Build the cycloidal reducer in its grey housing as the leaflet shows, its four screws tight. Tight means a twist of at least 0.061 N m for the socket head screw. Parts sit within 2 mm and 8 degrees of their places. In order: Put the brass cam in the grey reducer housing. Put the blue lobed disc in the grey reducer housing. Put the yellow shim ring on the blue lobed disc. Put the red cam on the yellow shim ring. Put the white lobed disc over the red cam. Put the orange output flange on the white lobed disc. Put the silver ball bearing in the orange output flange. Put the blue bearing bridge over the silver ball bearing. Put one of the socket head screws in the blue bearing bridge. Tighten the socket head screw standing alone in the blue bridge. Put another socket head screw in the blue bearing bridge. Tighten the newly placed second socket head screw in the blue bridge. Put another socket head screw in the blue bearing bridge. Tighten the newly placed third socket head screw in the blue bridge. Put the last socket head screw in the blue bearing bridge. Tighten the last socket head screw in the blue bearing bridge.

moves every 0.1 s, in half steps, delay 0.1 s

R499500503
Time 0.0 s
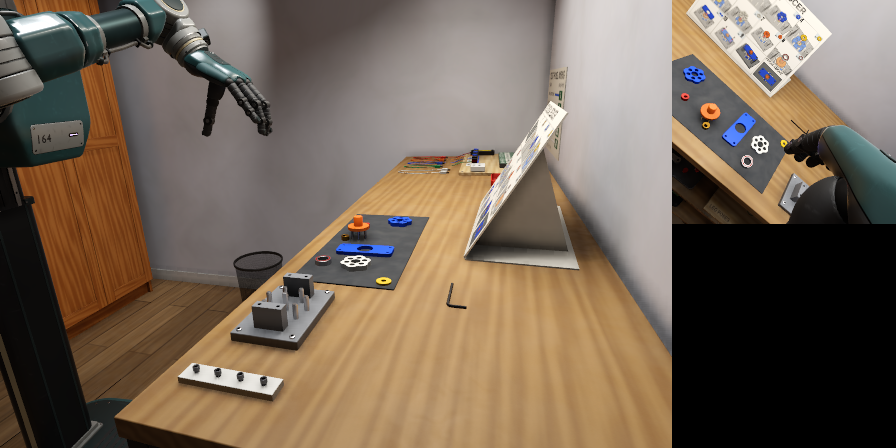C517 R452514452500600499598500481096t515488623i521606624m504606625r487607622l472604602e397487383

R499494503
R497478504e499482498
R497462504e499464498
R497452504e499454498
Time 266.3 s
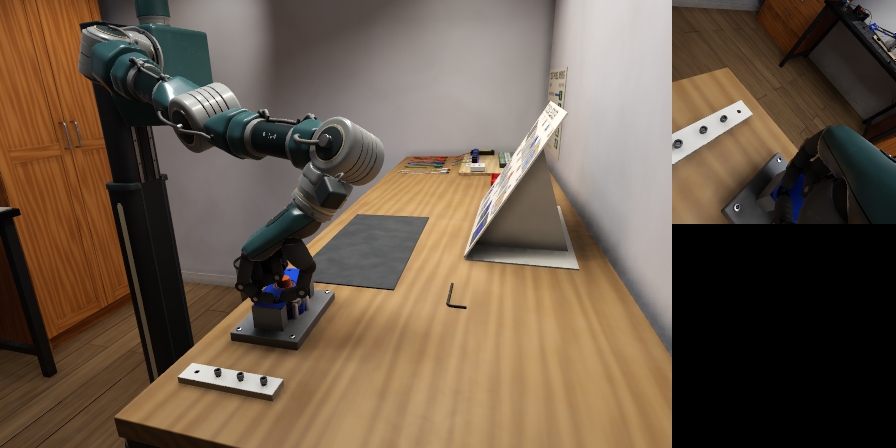C517 R476567380501600499400501502001t516535606i519557606m507545563r490543556l478541551e443507439

Ri499502502
hold
Ri499502502
hold
R496496504t500498500i499504502
R496494504i499505502
R496492504500492500500
R497488504500478500500
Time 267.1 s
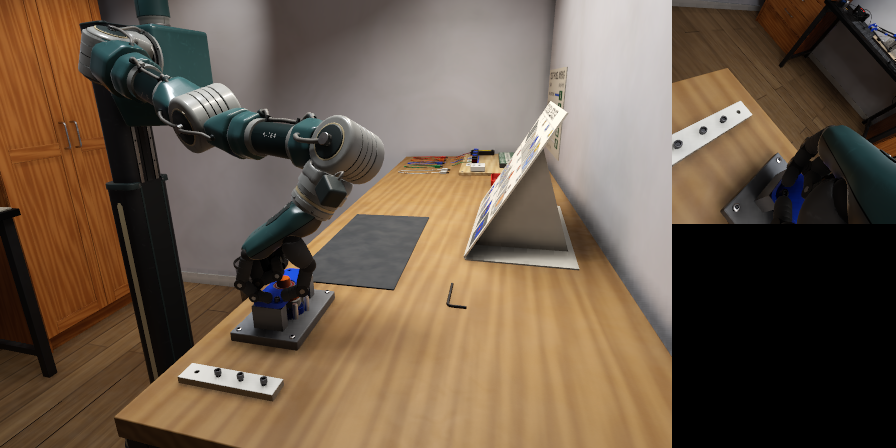C517 R476566380501600500400501502004t516534606i518560608m507545563r490543556l478541551e443507439

R497486504499460498500i500500499m500499504r500499502l501499502
R496490504497446499500t501500500i500499499m500499506r500498506l500499503
R496496504498440501500m500500506r500500505l501497504
R498498501498438501500m500500506r500499503l501499505
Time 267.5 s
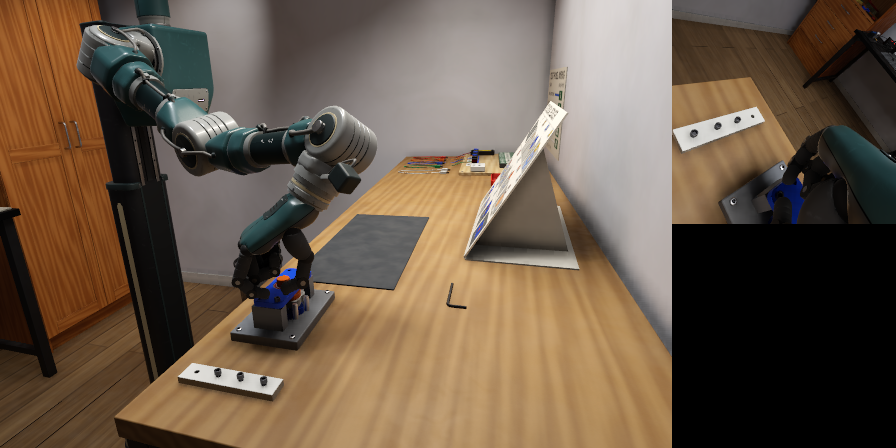C517 R476564381501600499403501475005t516533606i518562608m507544566r490541559l478540553e440521446

R498498501500436500500m499500505r500500502
R499498503500436500500m500499503r500500502l500501503
R499496503500438500500m500500502r500500502l500500502
R499496503498438501500r500500502
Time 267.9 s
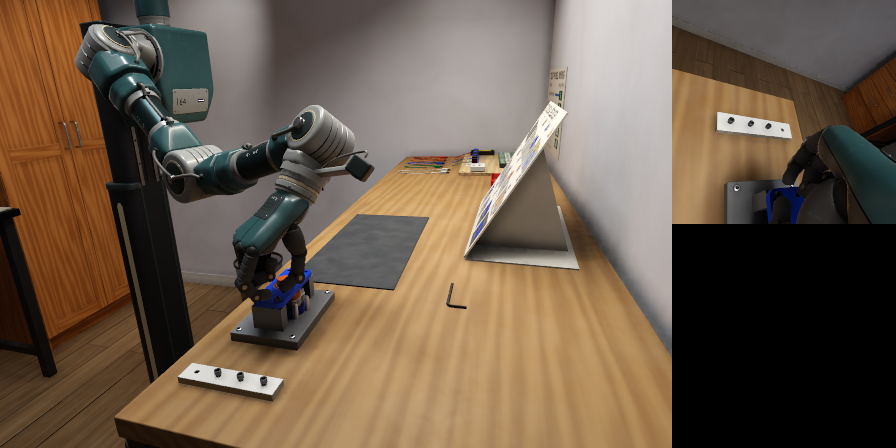C517 R476564381501600500426500433004t517533606i518561608m506543573r490541563l479539558e431534450

R498498501497438499500
R498498501499438498500r500499501
R498498501500438500500r500499501
R498496501500438500500e443520484
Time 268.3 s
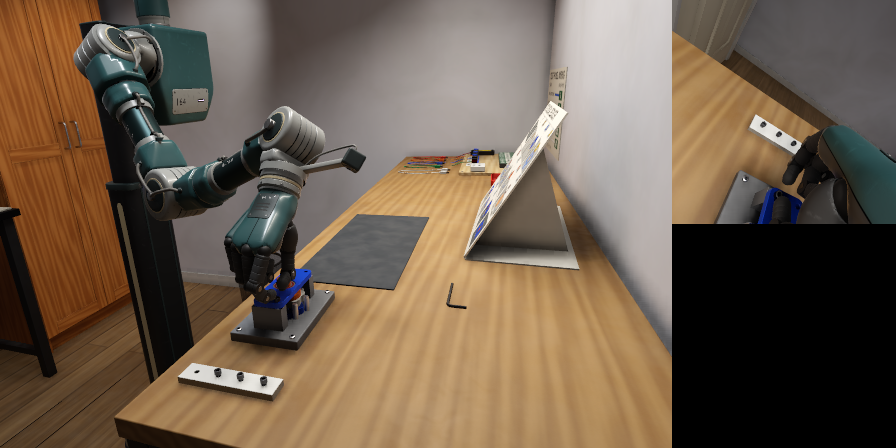C517 R476563381500600499464500407004t517533606i518561608m506543574r490541565l479539559e420542451

R499496503499436498500
R499496503499436498500
R498498501502438499500
R498498501502438499500
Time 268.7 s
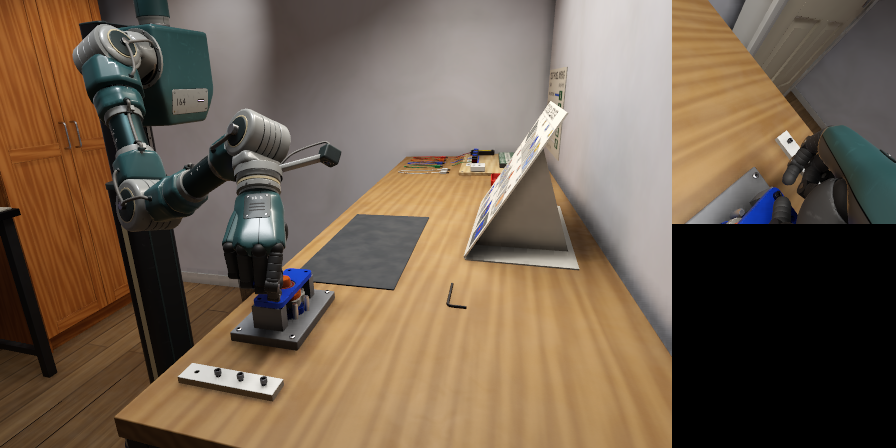C517 R476563381500600499512499401004t517533606i518561608m506543574r490540565l479539559e407546448

R498496501499438498500
R496496502499438498500
R496496502502438499500
R498496501502438499500
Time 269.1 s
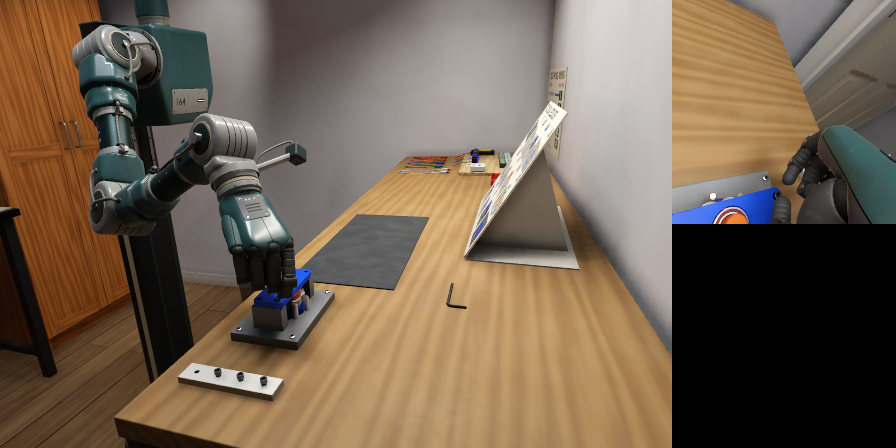C517 R476563381500600499556499417004t517533606i518561608m506543574r490540566l479539559e397546442

R500496500501438497500
R499496503501438497500
R499496503500438500500
R498496501500436500500
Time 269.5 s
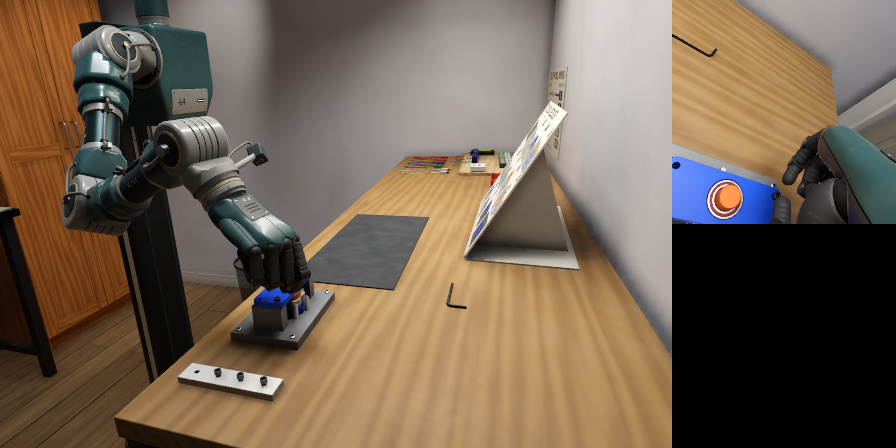C517 R476562381500600500587500451004t517533606i518561608m506543574r490540566l479539559e391541435

R498496501502436499500
R499496503502438499500
R501496502501438497500
R499496503499438498500
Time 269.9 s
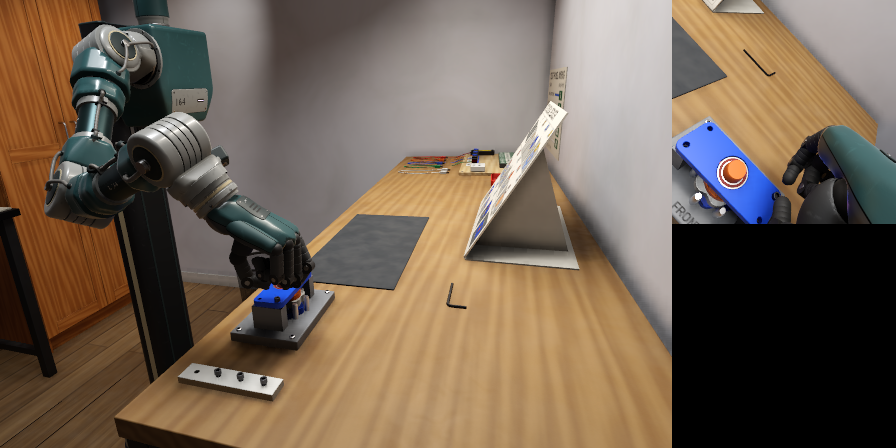C517 R476562381500600500600500497004t517533606i518561608m506543574r490540566l479539559e391535428

R499496503500438500500
R501496502500436500500
R501502502502450499500
R499510503500478500500
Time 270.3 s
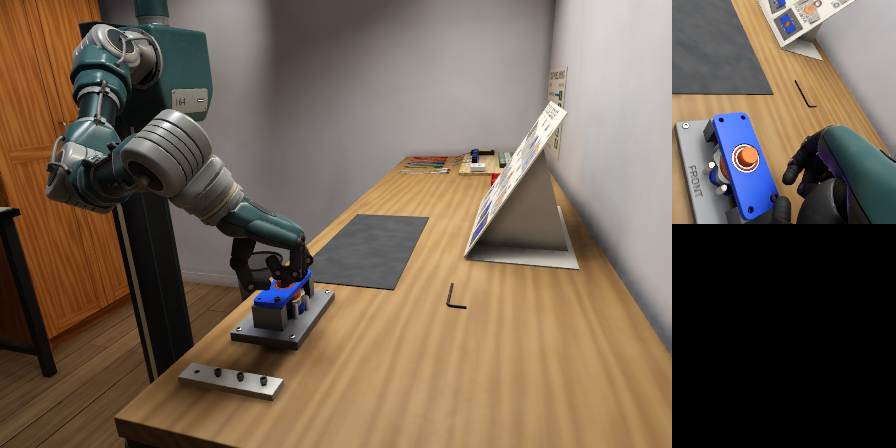C517 R477562381500600500590500543004t517533606i518561608m506543574r490540566l479539559e398526423

R497512504
R497512504
R497510504500500500500
R500508504
